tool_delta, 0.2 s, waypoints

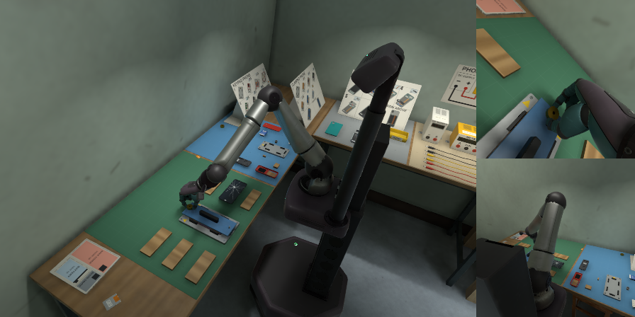R -156 965 890, 0 100 1, -96 0 27, 10, tips 15 29 124, 15 64 125, 7 45 62, -10 43 56, -22 42 51. Base. Camera 1012, 3 62 79, 100 -5 0

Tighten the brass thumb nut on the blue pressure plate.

R500501499500500592490t502517495i502484495m500500500r501500500l501499501 B500499500
